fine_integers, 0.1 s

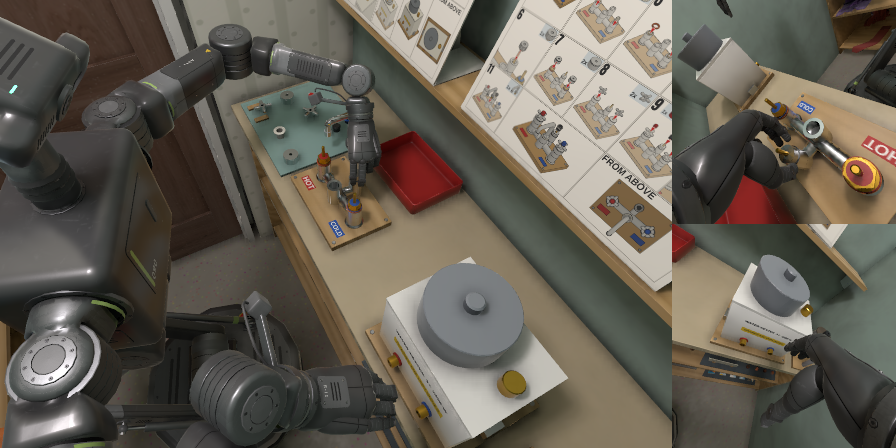R 364 -294 236, -1 0 -100, 100 0 -1, 96, tips 15 -12 123, 21 106 124, 4 106 125, -13 107 122, -28 104 102. L 494 246 92, -1 0 -100, 7 100 0, 35, tips 15 -21 124, 24 -71 125, 6 -71 125, -10 -40 62, -22 -39 55. Base. Camera 347 -406 834, 8 56 -82, 99 -17 -2
36364,-29378,23597,-22171,-22166,17,9600,1494,-1207,12305,2111,10566,12423,395,10634,12532,-1255,10670,12162,-2816,10437,10222,49368,24624,9174,-1168,-31334,-39,3484,1525,-2149,12398,2391,-7125,12515,607,-7141,12530,-960,-4026,6239,-2175,-3946,5536,0,0,0

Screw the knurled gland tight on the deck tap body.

36263,-29294,23668,-22176,-22166,10,9600,1492,-1200,12307,2112,10562,12425,393,10631,12533,-1256,10666,12164,-2816,10434,10224,49342,24646,9224,6162,-30739,-23,3440,1501,-2133,12380,2405,-7143,12513,561,-7128,12529,-960,-4029,6420,-2159,-3965,5641,-7,8,2
